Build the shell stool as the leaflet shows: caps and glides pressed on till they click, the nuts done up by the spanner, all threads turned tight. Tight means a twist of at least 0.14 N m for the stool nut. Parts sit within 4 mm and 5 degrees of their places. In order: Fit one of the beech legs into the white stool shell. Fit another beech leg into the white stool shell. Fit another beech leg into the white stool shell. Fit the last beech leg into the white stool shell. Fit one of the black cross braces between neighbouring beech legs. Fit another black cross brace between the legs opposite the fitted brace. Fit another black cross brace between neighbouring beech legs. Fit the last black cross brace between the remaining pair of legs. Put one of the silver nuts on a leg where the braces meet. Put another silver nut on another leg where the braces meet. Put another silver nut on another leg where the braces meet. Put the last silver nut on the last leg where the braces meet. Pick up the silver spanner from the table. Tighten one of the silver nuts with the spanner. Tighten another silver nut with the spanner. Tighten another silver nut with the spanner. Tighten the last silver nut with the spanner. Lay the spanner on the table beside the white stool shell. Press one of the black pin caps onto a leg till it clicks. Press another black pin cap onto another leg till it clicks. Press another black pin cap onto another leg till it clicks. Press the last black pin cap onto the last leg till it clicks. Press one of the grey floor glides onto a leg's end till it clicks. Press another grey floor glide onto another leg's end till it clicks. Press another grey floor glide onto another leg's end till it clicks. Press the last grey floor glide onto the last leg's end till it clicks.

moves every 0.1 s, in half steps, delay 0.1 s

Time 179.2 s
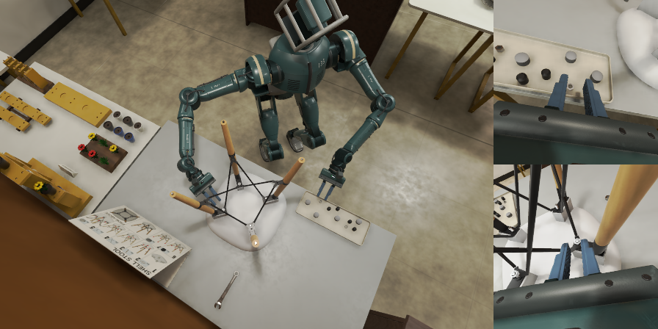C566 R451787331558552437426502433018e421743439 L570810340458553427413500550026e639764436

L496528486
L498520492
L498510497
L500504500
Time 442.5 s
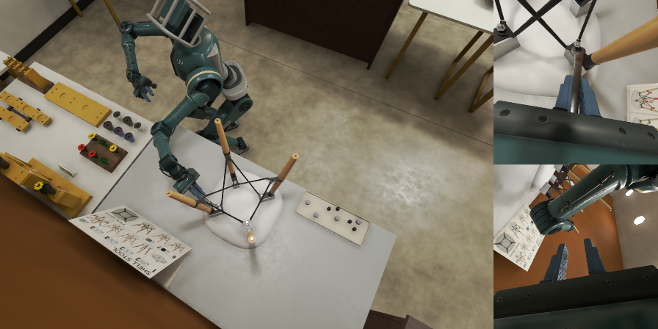C566 R360774467560485421559442556027e313765582 L434787337555572459452488413013e376783421

L491502475500468500500
L495500475498470501500
L500500479498474501500
L502502487497484499500
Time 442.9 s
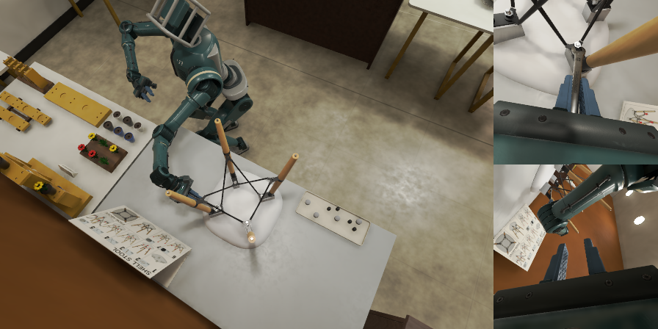C566 R360774467560485421559442556027e313765582 L432787332564573474474489404013e382778414

L504502495
L508498507498508501500
L511498515500520500500
L510498526500536500500
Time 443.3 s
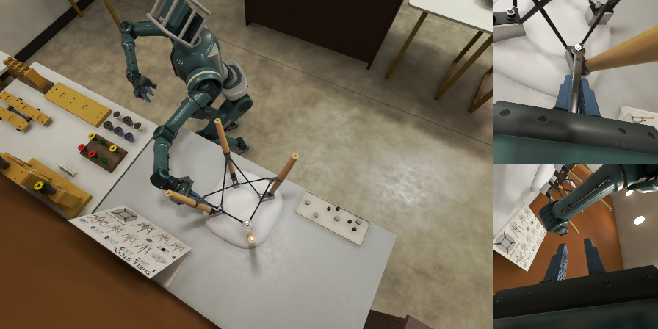C566 R360774467560485421559442556027e313765582 L434787333562572470469488406013e381780415

L513498531500546500500
L517498534502550499500
L522496531503552498500e483508523
L527498531501554497500e493504511
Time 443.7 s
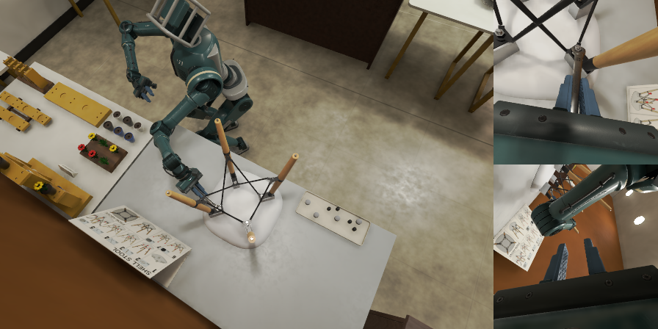C566 R360774467560485421559442556027e313765582 L438787340546572449436487424013e375783424

L530496529501556497500e501496497
L530498524502552496500
L533500521502550496500
L533500518502550496500
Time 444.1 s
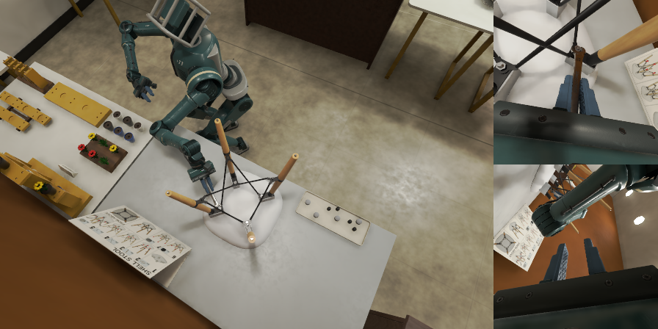C566 R360774467560485421559442556027e313765582 L445787345521572433410487458013e376781420

L530500513502546496500
L514500513501526497500
L496500514501502497500
L476498507501474497500
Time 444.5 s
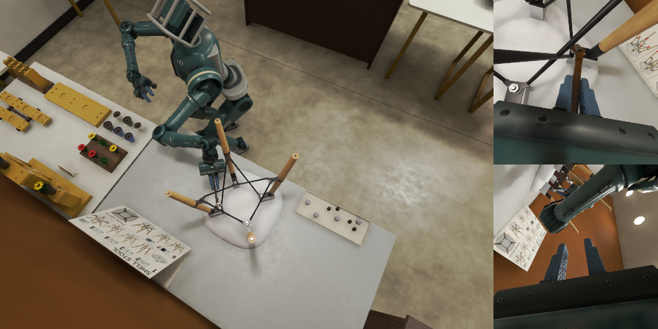C566 R360774467560485421559442556027e313765582 L448787348508572431403488477013e380778415

L461498492500450500500
L450500478501434502500e462516554
L452500468500428500500e476516539
L462502462499432498500e496508509
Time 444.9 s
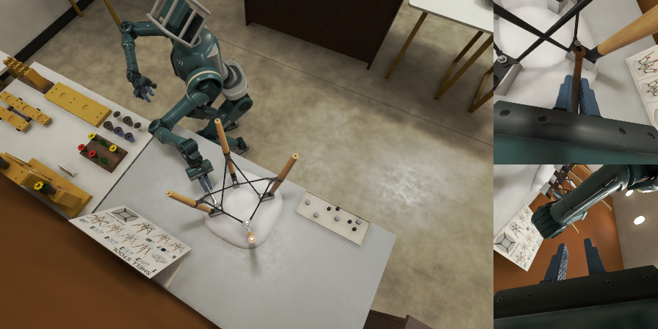C566 R360774467560485421559442556027e313765582 L438787344537573442423489437013e373782426

L473504465497442499500e509502488
L490500478498466501500
L498498492
L500500500498498501500
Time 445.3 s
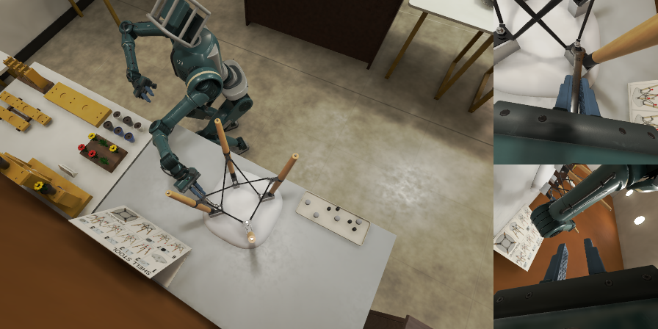C566 R360774467560485421559442556027e313765582 L435787339552572454443489418013e374782424

L499502503498500501500
hold
hold
L494500490500488500500
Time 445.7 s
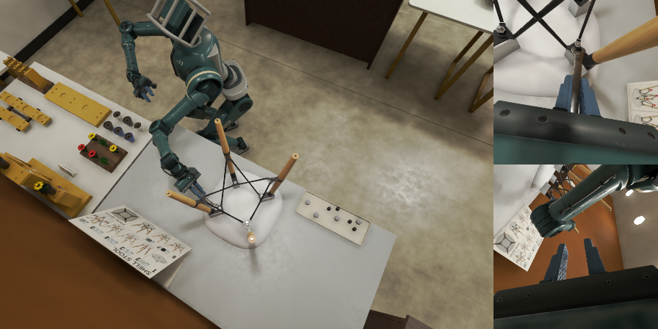C566 R360774467560485421559442556027e313765582 L435787339551572454443488418013e374782424

L491500480500478500500
L491500475500470500500
L492500474500468500500
L495500475500470500500
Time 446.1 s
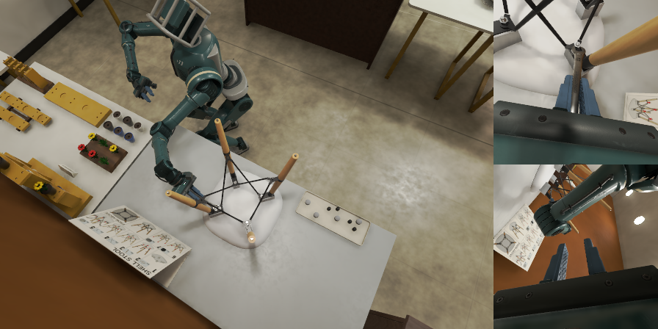C566 R360774467560485421559442556027e313765582 L433787335561572467463489408013e378780418

L498500480498476501500
L502500487498484501500
L506500494
L508502507497508499500
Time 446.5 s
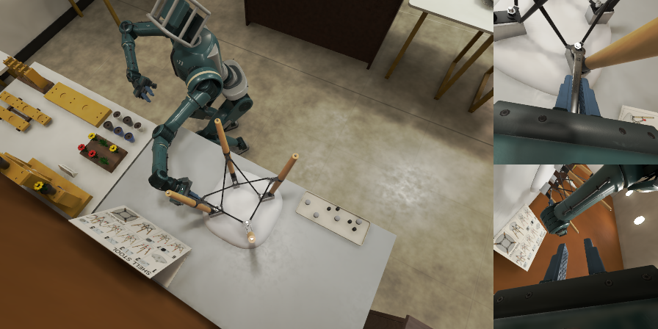C566 R360774467560485421559442556027e313765582 L433787332564573475476489404013e382777413

L510500517497522499500
L510498526500536500500
L515496530501546502500
L518498531502550499500
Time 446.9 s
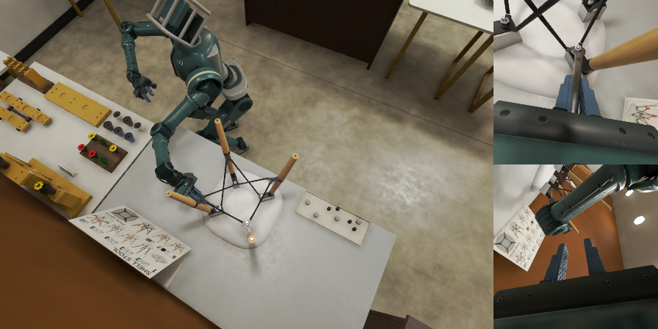C566 R360774467560485421559442556027e313765582 L436787337555573458452487413013e375780421

L522498531501552497500e483506526
L526496529501552497500e493500511
L529496527501554497500e501490495
L533500525503554498500e512486477
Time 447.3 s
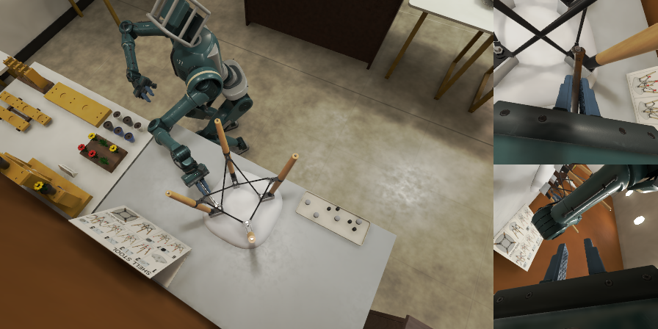C566 R360774467560485421559442556027e313765582 L441787343533572439421486441013e373780424

L533498521503552498500
L532500516502548496500
L529500514500544496500
L512500514500524496500
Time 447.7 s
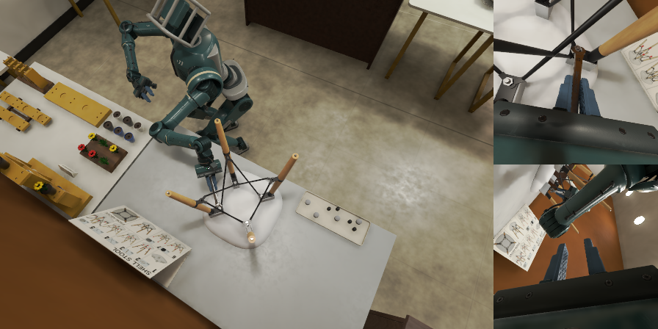C566 R360774467560485421559442556027e313765582 L448787347508572431404487476013e380775415

L495498512502500496500
L477498504502474499500
L461498492500452500500
L452502481500438500500
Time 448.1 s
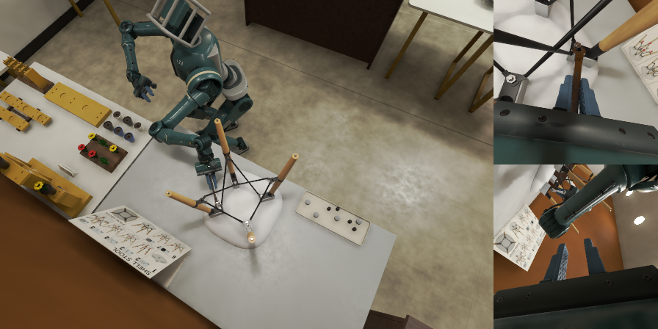C566 R360774467560485421559442556027e313765582 L444787348520572434409488460013e374777422

L453500470500430500500
L462500462498432501500
L472504463497440499500e512510489
L487504477497464499500e514510485
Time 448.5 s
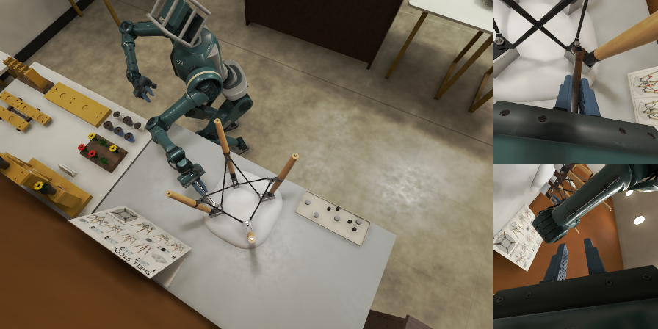C566 R360774467560485421559442556027e313765582 L435787340549572451439489422013e372780426

L498500492498488501500
hold
hold
hold
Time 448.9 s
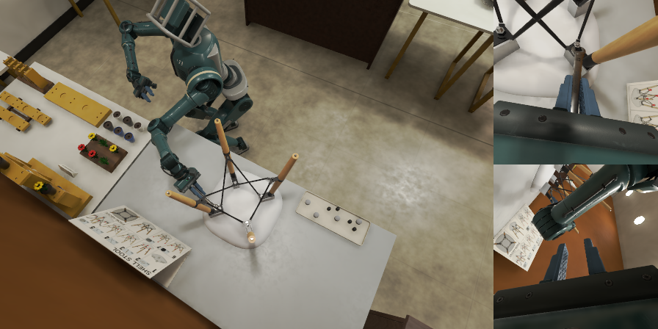C566 R360774467560485421559442556027e313765582 L435787339551572453443488419013e373780425

L501500502
L498500497500494500500
L492502486500482500500
L489502476500470500500
L490500474500466500500
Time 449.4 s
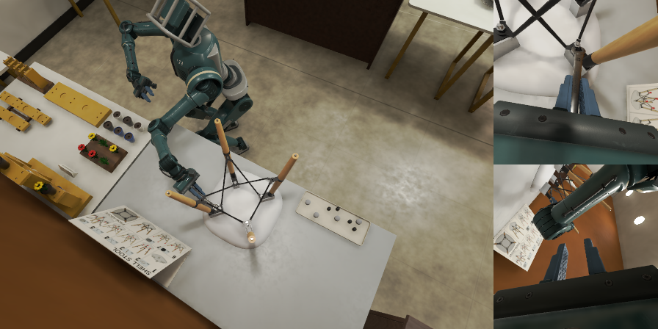C566 R360774467560485421559442556027e313765582 L434787337556572459451488414013e375779421

L492500474500468500500
L499500478498472501500
L500502484497480499500
L503500489497488499500
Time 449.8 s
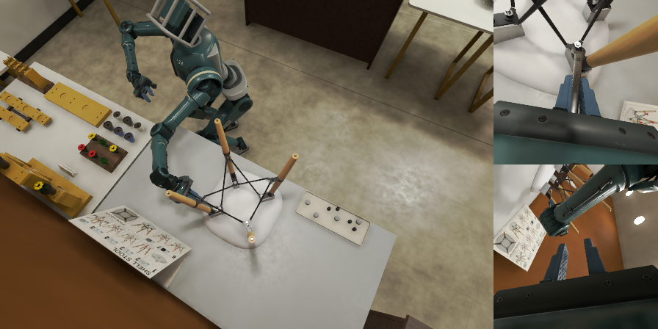C566 R360774467560485421559442556027e313765582 L432788332564572474474489404013e381776414

L506498499498500501500
L509500511498514501500
L509498520500528500500
L511498528500540500500
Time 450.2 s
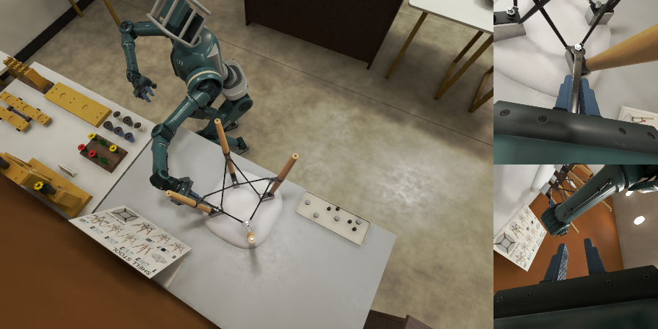C566 R360774467560485421559442556027e313765582 L434788333563572470470488406013e378777417

L517496534500548500500
L521496532502552499500
L525498532501554497500e484498521
L527498531501554497500e493496508
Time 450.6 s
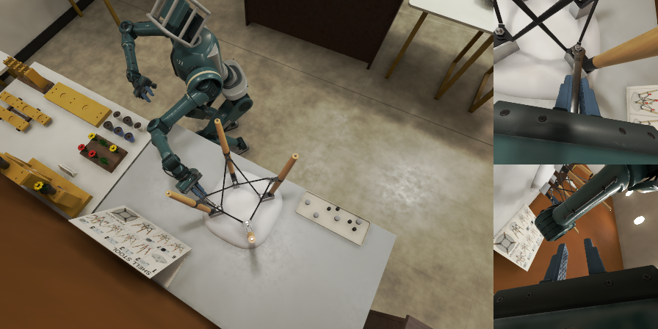C566 R360774467560485421559442556027e313765582 L438787340547572449437487424013e372778425

L529498527502552496500
L534498522502552496500
L534498520502552496500
L534498515502550496500
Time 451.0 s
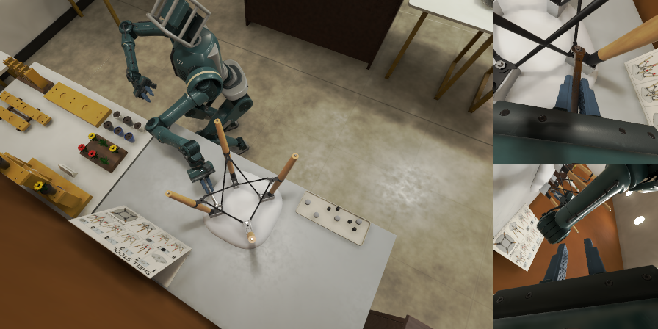C566 R360774467560485421559442556027e313765582 L444787345521572434411486457013e375774420

L524500514501538497500
L506500515
L488498511501490497500
L469498499501464497500
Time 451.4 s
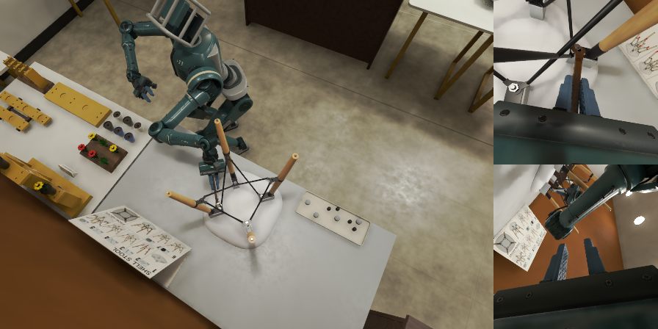C566 R360774467560485421559442556027e313765582 L447787348507572431404487477013e377772417

L455500486502444499500
L450500473502432499500
L458500467500430500500e477494532
L466502462497434499500e494492506
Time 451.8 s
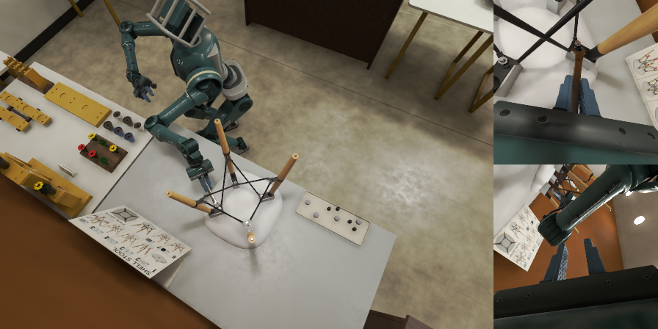C566 R360774467560485421559442556027e313765582 L438787344536573442422489438013e369774428

L478502469497450499500
L491502484497474499500
hold
hold
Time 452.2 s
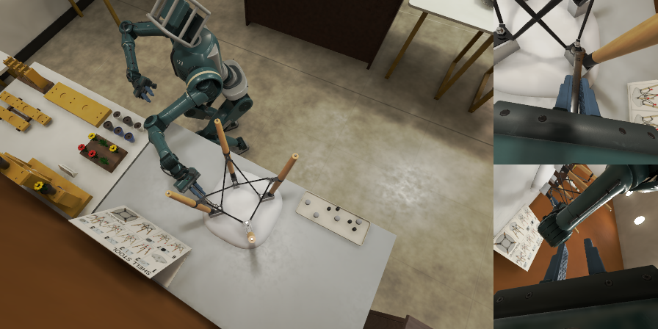C566 R360774467560485421559442556027e313765582 L434787339553572454444489418013e370775426

hold
hold
L493500488501486502500
L489500476501472502500
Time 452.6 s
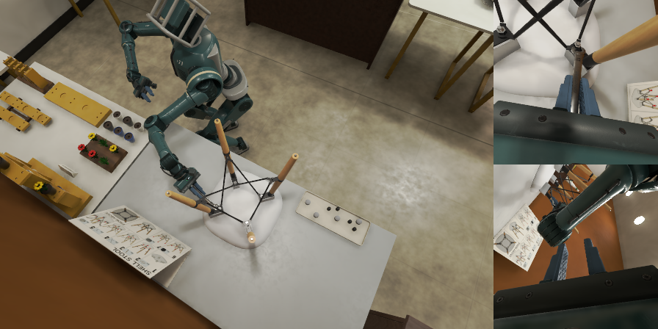C566 R360774467560485421559442556027e313765582 L434787338554572456447488416013e371775425

L491498473501466502500
L493498476498468501500
L494502478497470499500
L498502480497474499500
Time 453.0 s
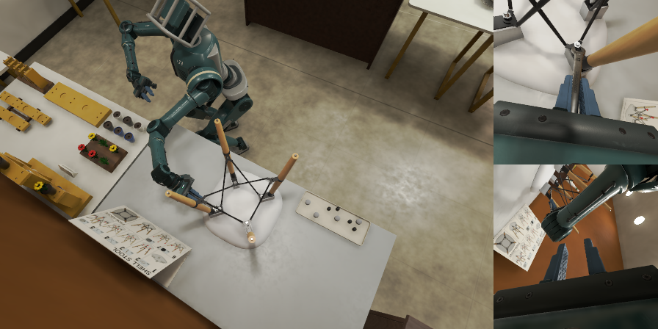C566 R360774467560485421559442556027e313765582 L432787333563572471470489405013e377773417

L505500488498484501500
L505500497
L506500506500508500500
L509498516500520500500
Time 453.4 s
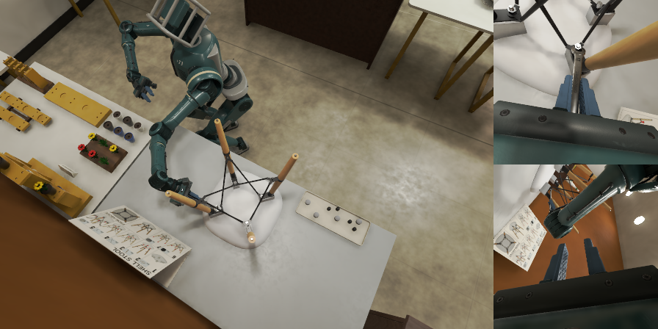C566 R360774467560485421559442556027e313765582 L433788332564572474475488404013e379773415

L512498525500534500500
L514496533500546500500
L517496534502550499500
L523494533502552499500
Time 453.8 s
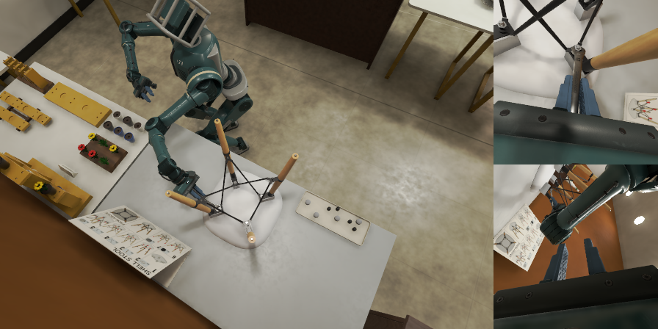C566 R360774467560485421559442556027e313765582 L436787338551573454445487417013e371773425

L528496532501554497500e485482518
L530496529501554497500e499484498
L533500525502554496500e511478480
L535500521504552495500e525474463
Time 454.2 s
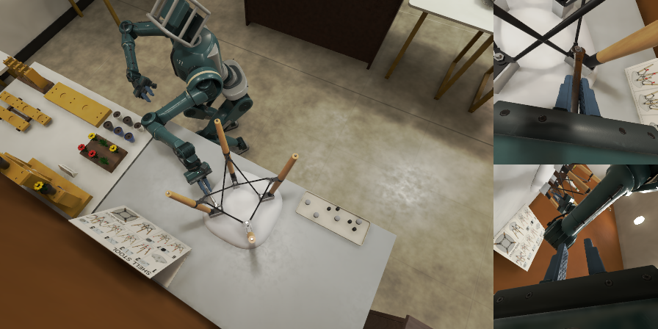C566 R360774467560485421559442556027e313765582 L443787344527572436416486448013e370768425

L533500518504548495500e534476455
L529502514502542496500e539482455
L517502513501526497500
L496500514502502496500
